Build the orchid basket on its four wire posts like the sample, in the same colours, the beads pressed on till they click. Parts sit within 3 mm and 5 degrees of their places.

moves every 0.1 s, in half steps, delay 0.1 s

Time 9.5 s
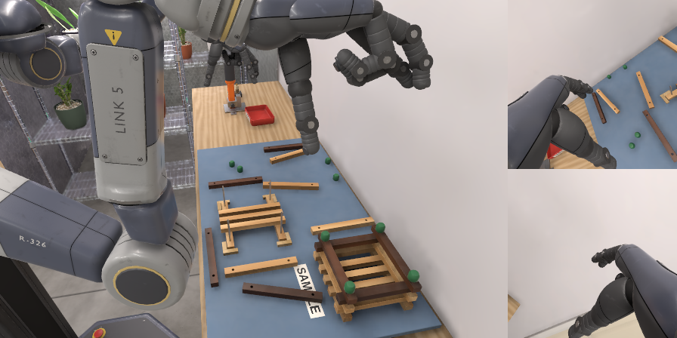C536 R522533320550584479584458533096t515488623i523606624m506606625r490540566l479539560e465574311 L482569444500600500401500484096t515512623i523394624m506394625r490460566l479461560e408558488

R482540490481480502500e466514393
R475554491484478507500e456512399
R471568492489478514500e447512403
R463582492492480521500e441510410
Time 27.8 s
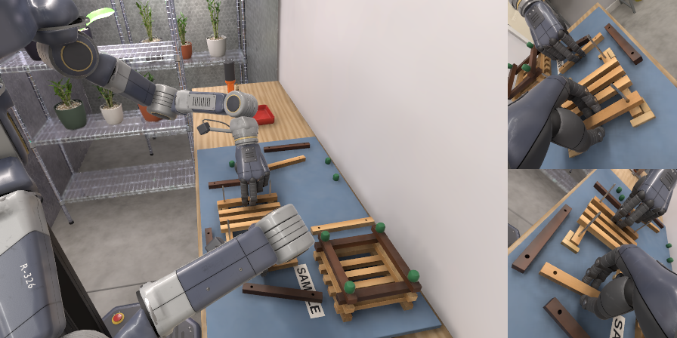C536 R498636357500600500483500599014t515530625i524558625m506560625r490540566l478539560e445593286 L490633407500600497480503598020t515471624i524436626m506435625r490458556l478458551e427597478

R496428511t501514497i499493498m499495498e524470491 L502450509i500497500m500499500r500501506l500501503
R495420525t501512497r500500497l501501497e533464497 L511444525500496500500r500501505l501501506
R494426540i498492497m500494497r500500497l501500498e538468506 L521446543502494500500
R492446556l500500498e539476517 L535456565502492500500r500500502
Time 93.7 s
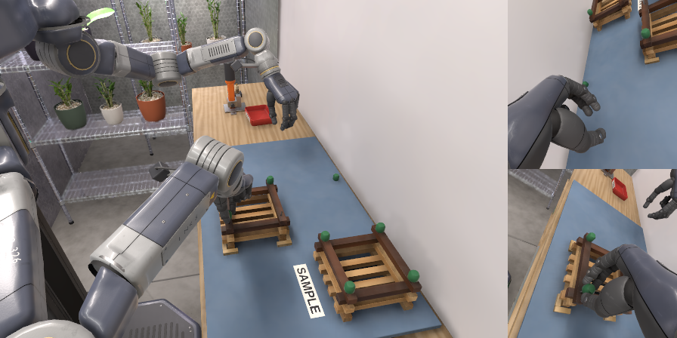C536 R480616374500600500509500600010t515534625i523558625m506559625r489543556l478542551e451574277 L514609461500600500436500577026t515474625i524432625m507433625r490460566l479461560e427577494

R498512500
R498510500
hold
hold
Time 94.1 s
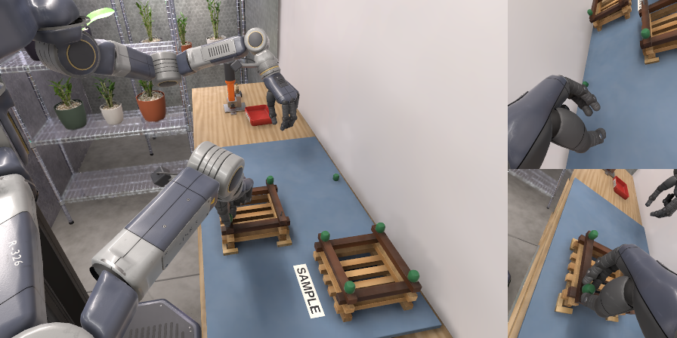C536 R480619374500600500508500600010t515534625i523558625m506559625r489543556l478542551e451575277 L514609461500600500436500577026t515474625i524432625m507433625r490460566l479461560e427577494

hold
R498502500t500506498i500498499m500497498 L508496491500500498500
Rt501500500i500499500m500499500 L522494482
R498502498t500498500i500501500m500501500 L542494466503500495500e541482482
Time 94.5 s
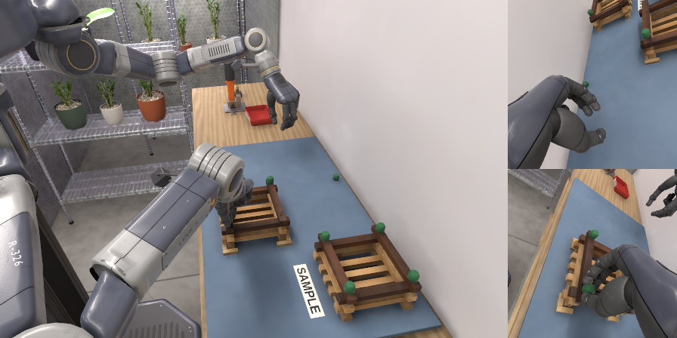C536 R480619374500600500508500600010t515534625i524558625m506559625r489543556l478542551e451575277 L515608461500600500436500577026t515474625i524432625m507433625r490460566l479461560e427577494

R498498498t500498500i500503500m500503500 L562498452506500493500e553476473
R498490498t500497500i500504500m500504500 L574504442508500491500
R498482500t500493500i500508500m500508500r500499502l500499501 L579508437508500491500
R498476502t500494500r501496503l501498505 L579514437508500491500
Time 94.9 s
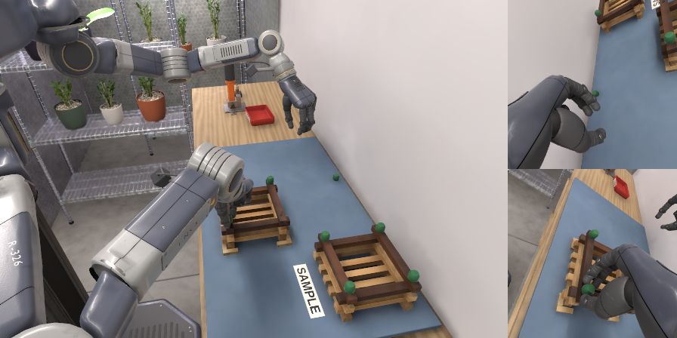C536 R480619374500600500509500600016t515531625i524561625m506562625r489543556l478542551e451575277 L528608452504600504436500577026t515474625i524432625m507433625r490460566l479461560e438573488

R497474505t500497500r500499505l500499504 L579524439506500489500
R498482518r500499504l501498504 L571540444506500489500
R500492527r500501505l501499504 L562554452506500489500
R501498523l501499504 L544564467506500491500
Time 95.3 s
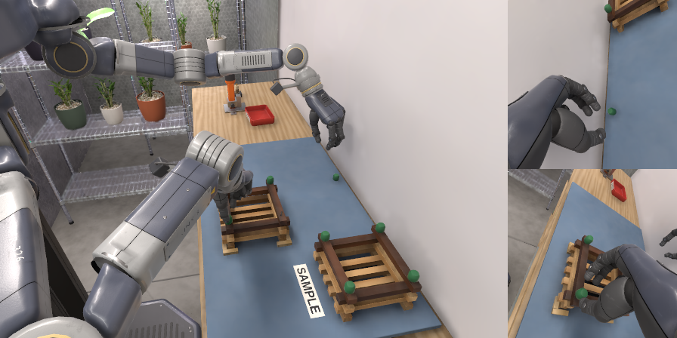C536 R480614376500600500508500600027t515526625i524567625m506568625r490541560l478540555e453573278 L546614439510599509436500577026t515474625i524432625m507433625r490460566l479461560e451570473

R501502515m501500500r500501503l500501503e514494509 L525568479506500493500
R498504508r500500502l500500501 L510554490504500493500
R497506503l500500501 L501534496
R496512501r500499501 L498516502
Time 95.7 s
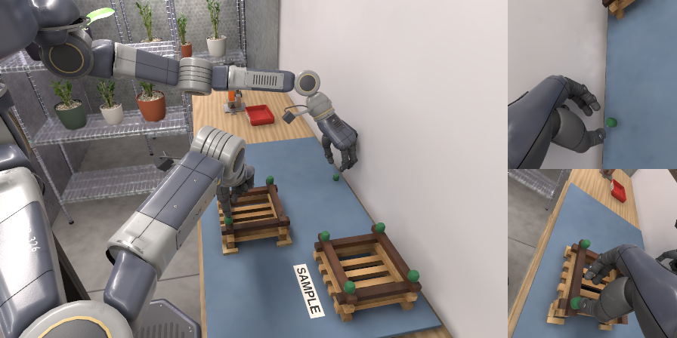C536 R481615379500600500508500600027t515526625i524567625m506568625r490541565l478539559e457572281 L553628433515598512436500577026t515474625i524432625m507433625r490460566l479461559e455574463

R498516500r500499501
R500522500 L498500500502500500500
R500528500t501501499
R498532500
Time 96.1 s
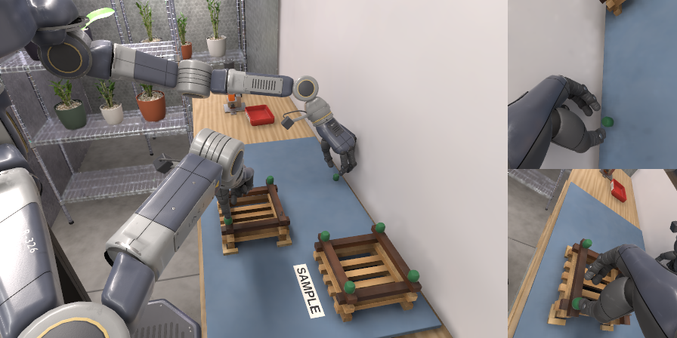C536 R481616380500600500509500600029t514524625i524567625m507568625r490540566l478539560e456573281 L553630433516598513436500577026t515474625i524432625m507433625r490460566l479461560e455574463

R498536500t501503500
hold
hold
R500534498t502504501
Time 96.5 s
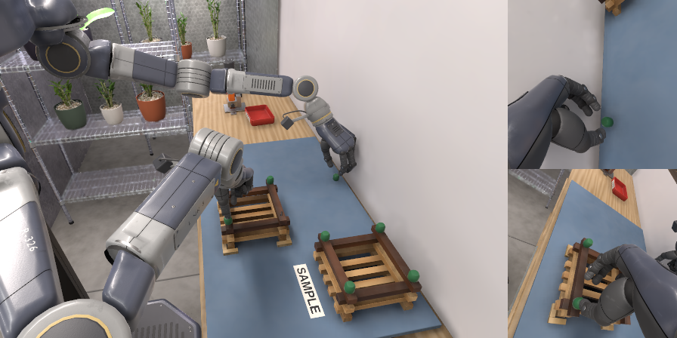C536 R481616380501600499509501600029t514524623i524567625m507568625r490540566l478539560e457573281 L553630433516598514436500577026t515474625i524432625m507433625r490460566l479461560e455574462

R500532498
R498520500504500501500t502505502
R498508500
R498494500
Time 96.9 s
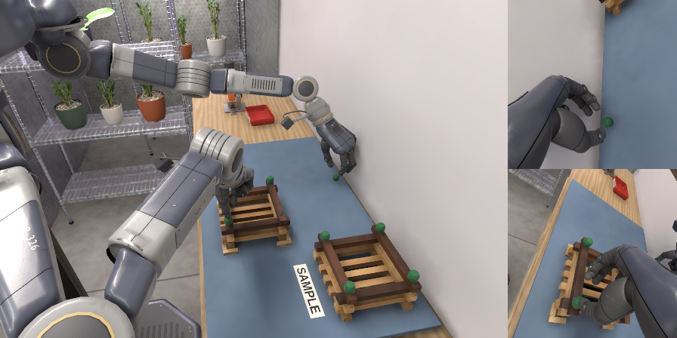C536 R481616379500600498509502600028t515525624i524567625m507568625r490540566l478539560e457573282 L553630433516598514436500577026t515474625i524432625m507433625r490460566l479461560e455574462

R498480500
R497462497t500501499
R494450489502502500500t499498499e499474487
R497444467500504500500e486468472
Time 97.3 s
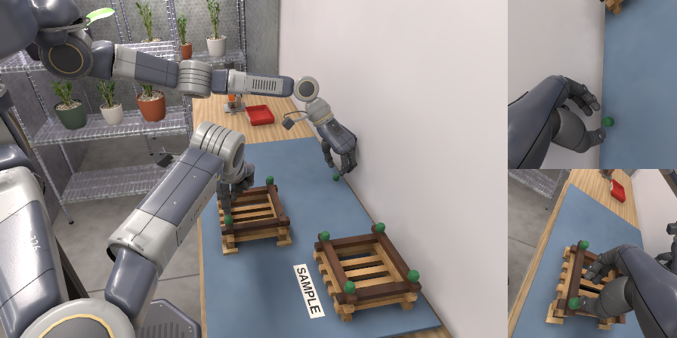C536 R481612379500600499509501600024t516529625i524567625m507568625r490540566l478539560e457572281 L553630433516598514436500577026t515474625i524432625m507433625r490460566l479461559e455575463

R498444442500504500500t499498500e466474460 Ll500501500
R498456422500504500500e445490453
R499470408500506500500e427498449
R501482400500506500500e418502454
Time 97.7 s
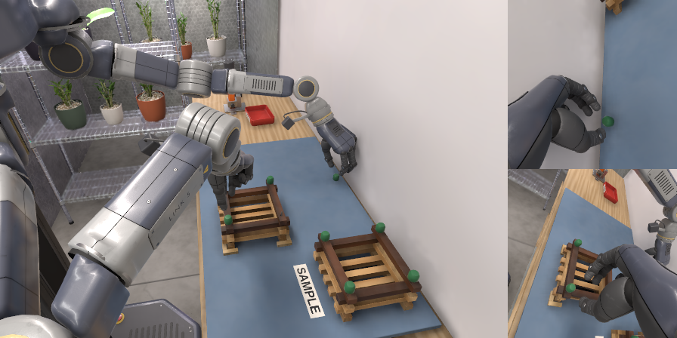C536 R481600368500600500512500599027t515526625i524567625m507568625r490540566l478539560e450566273 L553630433516598514436500577026t515474625i524432625m507433625r490460566l479461559e455574463

R499490402500504500500e418506462 Ll500500501
R498494414500504500500e432506475
R499498430498504502500e448506483 Ll500499500
R498502451e467502491
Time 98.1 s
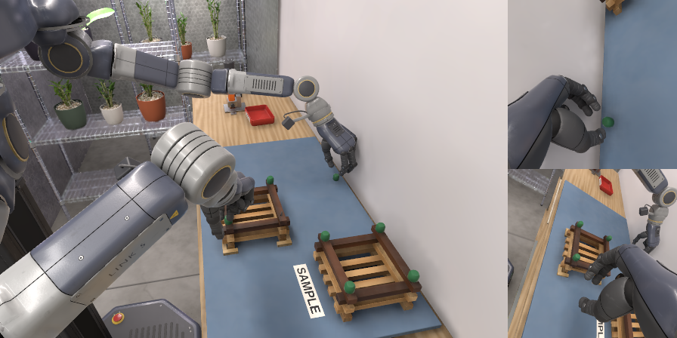C536 R481598346501600501516499599027t515526625i524567625m507568625r490540566l478539560e431568264 L553630433516598514436500577026t515474625i524432625m507433625r490460566l479462560e455574463

R498506471e482502496
R498504489
R498500498500502500500
hold
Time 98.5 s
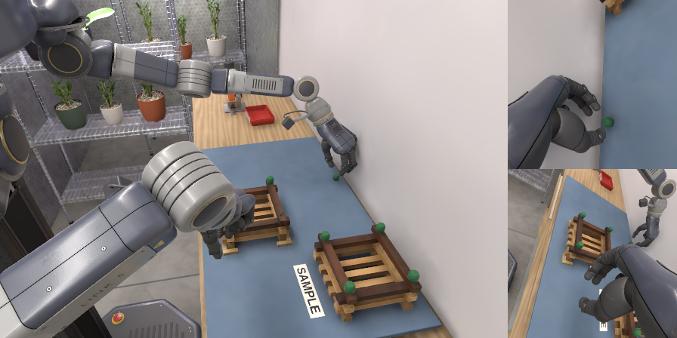C536 R481599339500600500517500599027t515526625i524567625m507568625r490540566l478539560e426568263 L553630433516598514436500577026t515474625i524432625m507433625r490460566l479461559e455574463

R498500502
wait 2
R497500503 Ll501501500
R499500506 L495498503
hold
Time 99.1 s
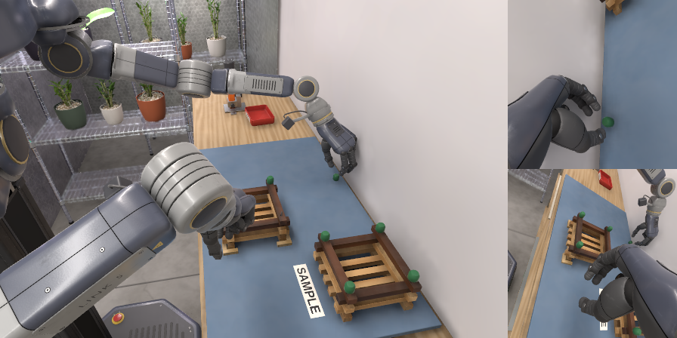C536 R481599339500600500518500598027t515526625i524567625m507568625r490540566l478539560e425569263 L553630433516598514436500577026t515474625i524432625m507433625r490460566l479461559e455574463

hold
Ll500499500
hold
L498506502
L498518502
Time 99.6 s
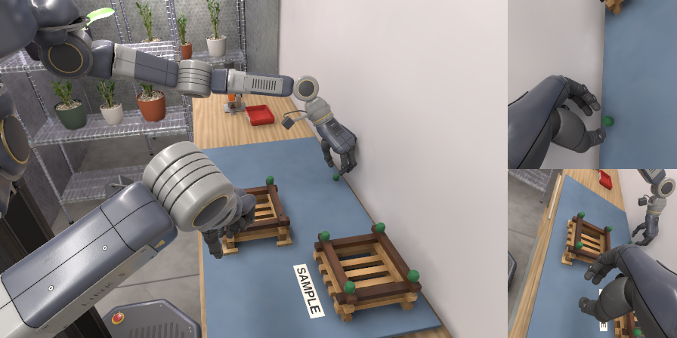C536 R481599339500600500518500598027t515526625i524567625m507568625r490540566l478539560e426569263 L553630433516598514436500577026t515474625i524432625m507433625r490460566l479461559e455574463

L498526502
R498498502 L498530502
L498526502t500494500i500505500m500504501
L498516502
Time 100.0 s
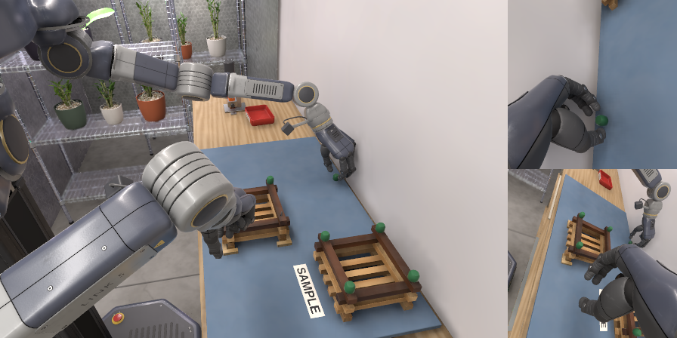C536 R481599339500600500518500598027t515526625i524567625m507568625r490540566l478539560e426569263 L553635433516598514436500577026t515474625i524432625m507433625r490460566l479461559e455576461

L498506502t500494500i500505500m500505500
L498502502t500494500i500506500m500506500
Lt500494500i500505500m500506500
Lt500496500i500506500m500506500
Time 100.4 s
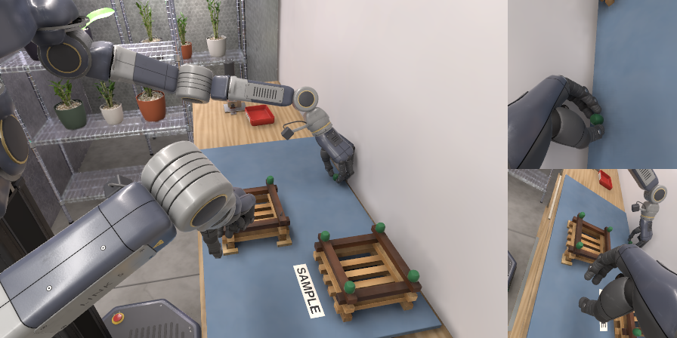C536 R481599339500600500518500598027t515526625i524567625m507568625r490540566l478539560e426569263 L554637433516598514436500577014t515467625i524438626m507438626r490460566l479461559e455577460

Lt500496498i500502499m500502498
Lt501491497i499504499m499504498r500499499l500500499
L496494501t501486495i499505498m499505497r500500497l500500497e503490505
L496476501t501486496m499506497
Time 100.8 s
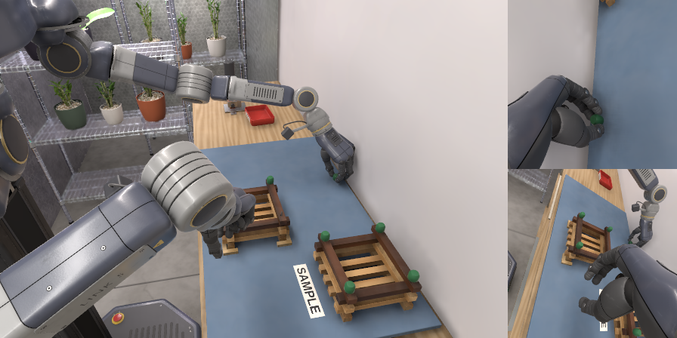C536 R481599339500600500518500598027t515526625i524567625m507568625r490540566l478539560e426569263 L554637433517598513436500577011t515466625i524440626m507440626r490460565l479461559e455577460

L491454496t501489497r500500497
L481434484t500492497i499504498m500505498r500500497l500500498
L468428467l501499498
L452436447r500500497l501499498
